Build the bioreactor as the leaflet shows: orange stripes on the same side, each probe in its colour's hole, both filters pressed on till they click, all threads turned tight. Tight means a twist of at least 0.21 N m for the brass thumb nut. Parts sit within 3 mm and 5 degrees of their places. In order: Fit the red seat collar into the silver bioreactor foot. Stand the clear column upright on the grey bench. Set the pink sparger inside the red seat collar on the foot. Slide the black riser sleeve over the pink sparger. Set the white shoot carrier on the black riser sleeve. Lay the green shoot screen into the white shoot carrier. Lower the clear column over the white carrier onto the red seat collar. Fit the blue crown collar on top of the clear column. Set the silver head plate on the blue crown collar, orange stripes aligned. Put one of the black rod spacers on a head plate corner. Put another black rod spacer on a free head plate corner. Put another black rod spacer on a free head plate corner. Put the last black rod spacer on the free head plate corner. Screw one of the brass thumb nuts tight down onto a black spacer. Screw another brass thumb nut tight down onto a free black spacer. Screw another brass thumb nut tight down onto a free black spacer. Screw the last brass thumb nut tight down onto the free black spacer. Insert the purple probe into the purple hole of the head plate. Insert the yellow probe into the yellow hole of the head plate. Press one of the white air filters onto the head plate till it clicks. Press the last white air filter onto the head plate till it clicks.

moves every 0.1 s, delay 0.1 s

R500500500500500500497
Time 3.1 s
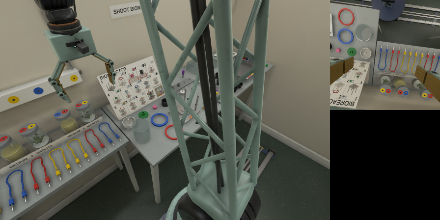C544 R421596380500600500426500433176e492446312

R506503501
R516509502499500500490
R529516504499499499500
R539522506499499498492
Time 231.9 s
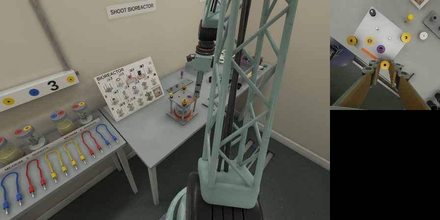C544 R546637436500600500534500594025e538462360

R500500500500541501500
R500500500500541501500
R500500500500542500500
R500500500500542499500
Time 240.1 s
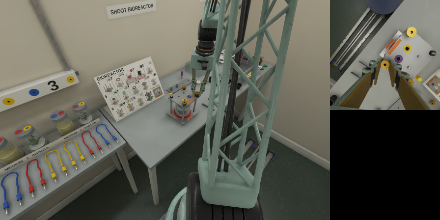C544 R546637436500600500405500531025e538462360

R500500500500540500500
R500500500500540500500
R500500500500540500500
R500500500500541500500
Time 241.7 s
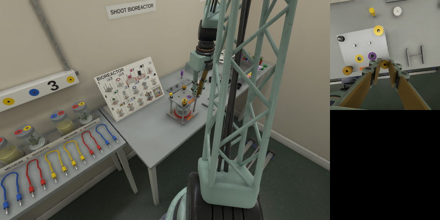C544 R546637436500600500592500539025e538462361

R500500500500528500500
R500500500500512500500
hold
hold
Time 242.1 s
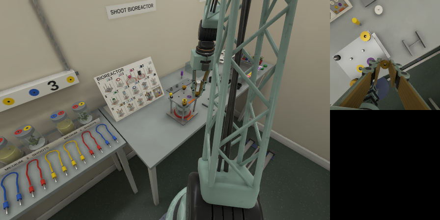C544 R546637436500600500600500507025e538462361

R500500501500500500510
R500500501500500500508
hold
hold
R500500499500495500500
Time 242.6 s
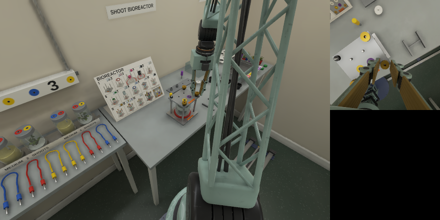C544 R546637436500600500600500507034e538462361

R500500499500480500500
R500500500500466500500
R500500501500460500500
R500500500500460500500
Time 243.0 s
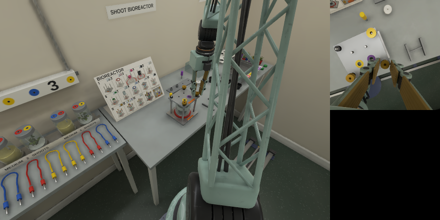C544 R546637436500600500594500533033e538462361

R500500500500460500500
R500500500500460500500
R500500500500460500500
R500500500500460500500
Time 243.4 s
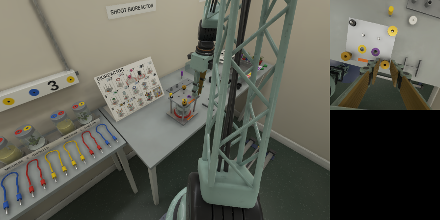C544 R546637436500600500558500581033e538462361

R500500500500460500500
R500500500500460500500
R500500500500460500500
R500500500500461500500
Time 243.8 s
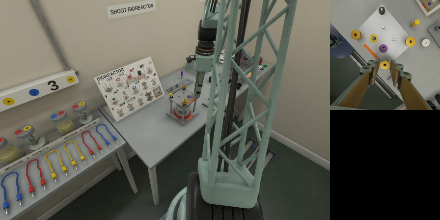C544 R546637436500600500502500600033e538462360

R500500500500461500500
R500500500500460500500
R500500500500460500500
R500500500500460500500
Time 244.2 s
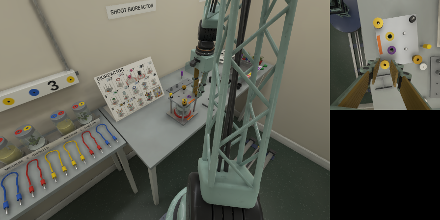C544 R546637436500600500445500583033e538462360

R500500500500460500500
R500500500500460500500
R500500500500460500500
R500500499500461500500
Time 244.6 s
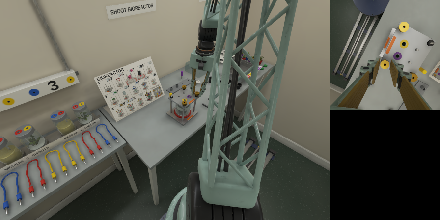C544 R546637436500600500407500537033e538462360

R500500500500461500500
R500500500500460500500
R500500500500460499500
R500500500500460499500
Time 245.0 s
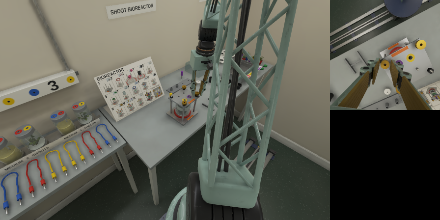C544 R546637436500600500402500478033e538462360

R500500500500460500500
R500500500499460500500
R500500500500460500500
R500500500500460500500
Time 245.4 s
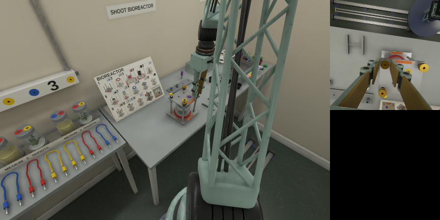C544 R546637436500600500432500427033e538462361

R501500500500460500500
R500500501500461500500
R500500500500461500500
R500500499500460500500
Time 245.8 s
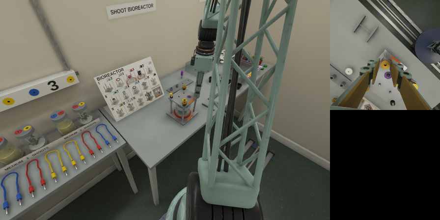C544 R546637436500600500485500401034e538462360

R500500500500460500500
R500500500500460500500
R500500500500460500500
R500500500500461500500
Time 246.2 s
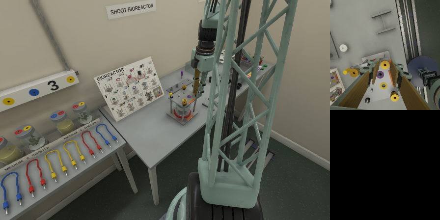C544 R546637436500600500544500410034e538462360

R500500500500474500500
R500500500500490500500
hold
R500500500500500500489
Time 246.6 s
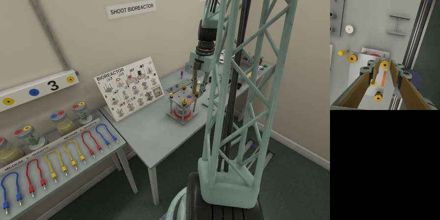C544 R546637436500600500575500434034e538462360

hold
hold
hold
R500500500500502500500
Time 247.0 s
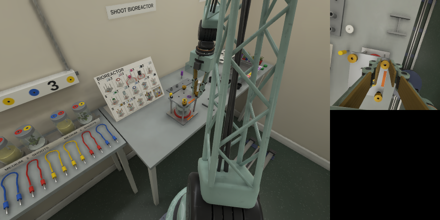C544 R546637436500600500575500434025e538462360

R500500500500514500500
R500500500500530500500
R500500500500538500500
R500500500500540500500
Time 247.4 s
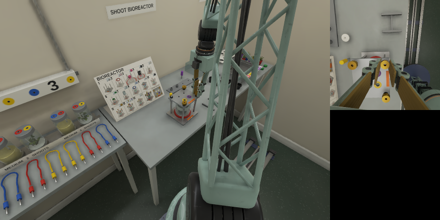C544 R546637436500600500553500415025e538462360

R500500500500540500500
R500500500500540500500
R500500500500540500500
R500500500500540500500
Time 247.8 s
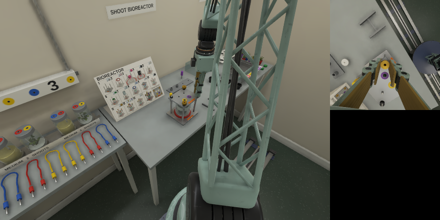C544 R546637436500600500495500400025e538462360

R500500500500540500500
R500500500500540500500
R500500500500540500500
R500500500500540500500
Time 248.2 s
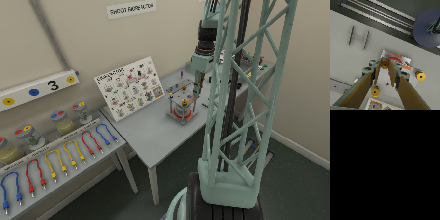C544 R546637436500600500439500420025e538462361

R500500500500540500500
R500500500500540500500
R500500500500540500500
R500500500500540500500
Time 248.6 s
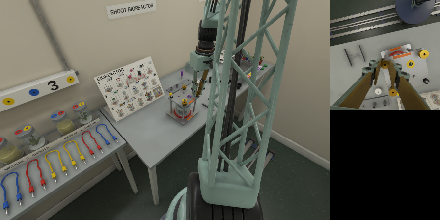C544 R546637436500600500405500469025e538462361

R500500500500540500500
R500500500500540500500
R500500500500539500500
R500500500500539500500
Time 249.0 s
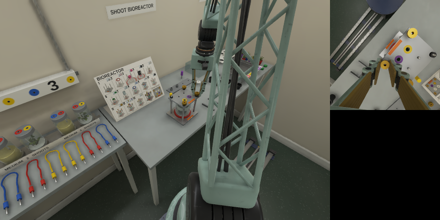C544 R546637436500600500404500528025e538462361

R500500500500540500500
R500500500500540500500
R500500500500540500500
R500500500500540500500
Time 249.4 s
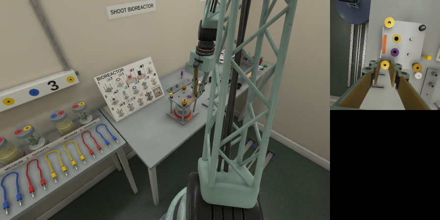C544 R546637436500600500437500577025e538462361

R500500500500540500500
R500500500500540500500
R500500500500540500500
R500500500500540500500
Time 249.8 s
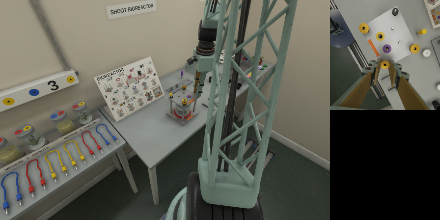C544 R546637436500600500492500600025e538462361

R500500500500540500500
R500500500500540500500
R500500500500540500500
R500500500500540500500
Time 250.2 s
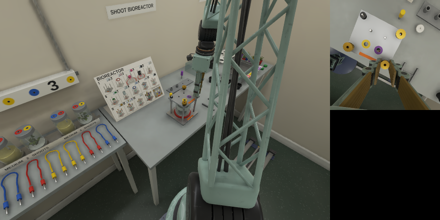C544 R546637436500600500550500586025e538462361

R500500500500540500500
R500500500500540500500
R500500500500540500500
R500500500500540500500
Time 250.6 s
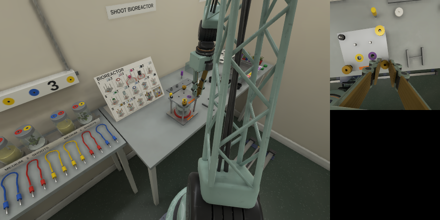C544 R546637436500600500590500543025e538462361

R500500500500532500500
R500500500500516500500
hold
hold
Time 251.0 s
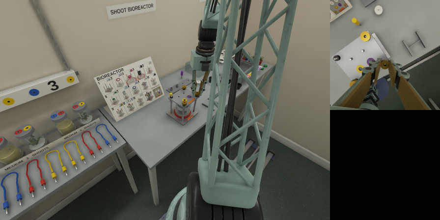C544 R546637436500600500600500507025e538462361

R500500500500500500508
hold
hold
hold
R500500500500498500500
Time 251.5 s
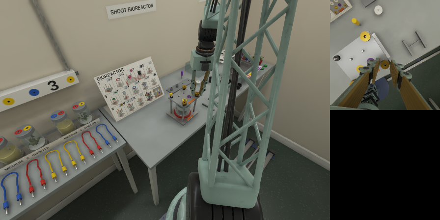C544 R546637436500600500600500506034e538462361

R500500500500484500500
R500500500500469500500
R500500500500462500500
R500500500500460500500
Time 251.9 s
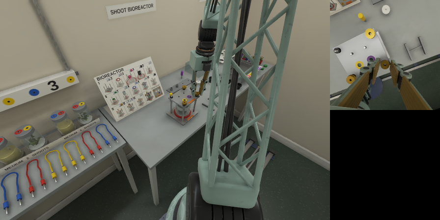C544 R546637436500600500596500529033e538462361

R500500500500460500500
R500500500500460500500
R500500500500460500500
R500500500500460500500
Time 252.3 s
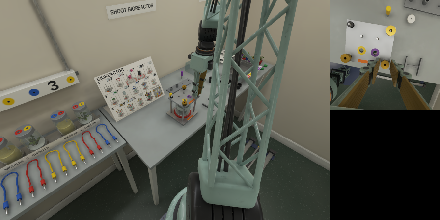C544 R546637436500600500562500578033e538462361

R500500500500460500500
R500500500500460500500
R500500500500460500500
R500500500500460500500
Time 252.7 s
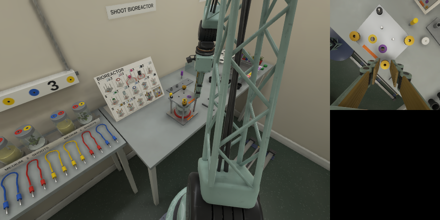C544 R546637436500600500506500600033e538462361

R500500500500460500500
R500500500500460500500
R500500500500461500500
R500500500500461500500
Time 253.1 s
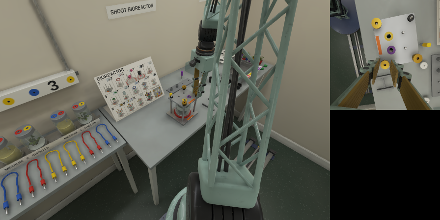C544 R546637436500600500448500586033e538462361

R500500500500460500500
R500500500500460500500
R500500500500460499500
R500500500500460499500
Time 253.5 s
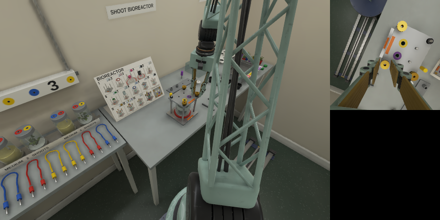C544 R546637436500600500409500542033e538462361

R500500500500460500500
R501500500500460500500
R500500500500460500500
R499500500500460500500
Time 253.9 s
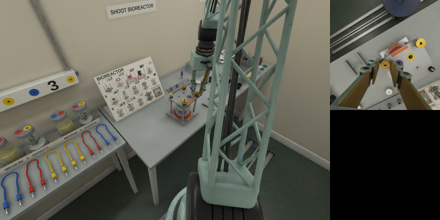C544 R546637436500600500402500483034e538462361

R500500500500460500500
R500500500500460500500
R500500500500461500500
R500500500500461500500
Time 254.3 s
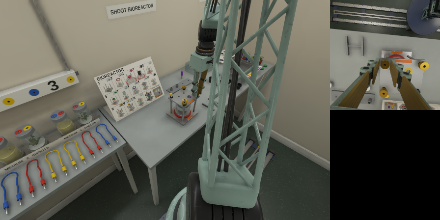C544 R546637436500600500429500430033e538462361

R500500500500460500500
R500500500500460500500
R500500500500460500500
R500500500500460500500
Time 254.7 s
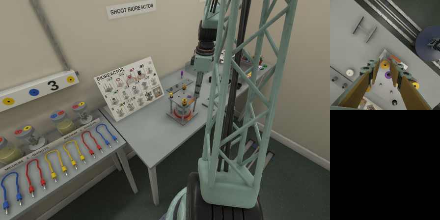C544 R546637436500600500481500402033e538462361

R500500500500460500500
R500500500500460500500
R500500500500460500500
R500500500500460500500
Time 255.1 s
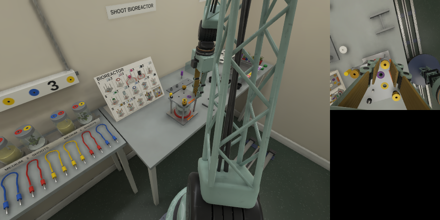C544 R546637436500600500540500408033e538462361

R500500500500470500500
R500500500500486500500
hold
R500500500500500500500
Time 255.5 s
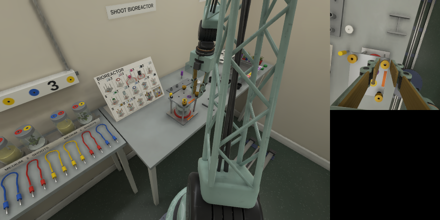C544 R546637436500600500575500434033e538462361

R500500500500500500489
hold
hold
hold
